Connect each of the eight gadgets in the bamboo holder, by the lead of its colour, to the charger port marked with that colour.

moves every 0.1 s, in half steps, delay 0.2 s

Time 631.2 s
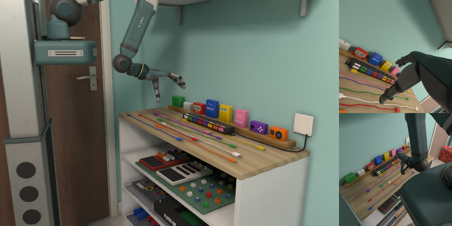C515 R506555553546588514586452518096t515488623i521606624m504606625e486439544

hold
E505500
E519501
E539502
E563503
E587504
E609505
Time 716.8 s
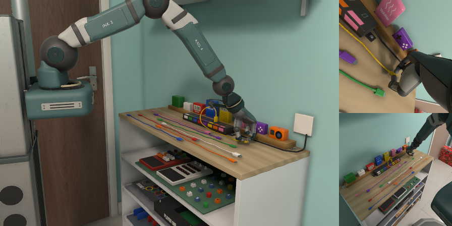C515 R575593502501597475590510542002t518534606i518558607m507544563e492473493

hold
hold
R500492500
R500456502
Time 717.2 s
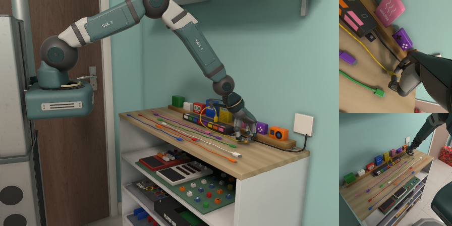C515 R575593502501597475590510542002t518534606i519557608m507545564e492473493

R496418509500500500500
R486420540505498497500
R476444573507498495500
R472474590509496496500m500500501
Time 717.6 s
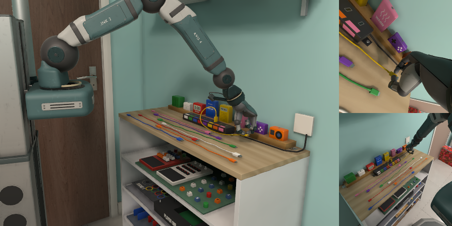C515 R574582504501597476590509543002t518534607i519557608m507545564e486464494

R471494594511496494500i500497499
R476512583511498496500t500504498
R479526565509498498500
R488534540
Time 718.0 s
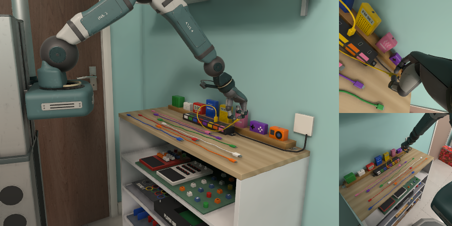C515 R568577523506598483589502545002t518534607i519557608m506545565e482461501

R497536518
R499538506
R500534502500500498500
R500528500
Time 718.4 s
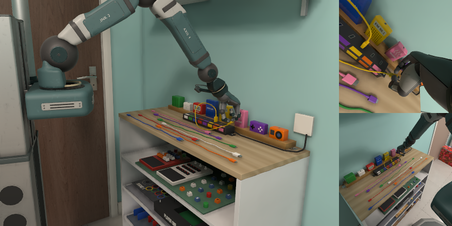C515 R566584530506599486589501546002t517534606i519558608m506545565e485465505

R500518500
R500510500
hold
hold
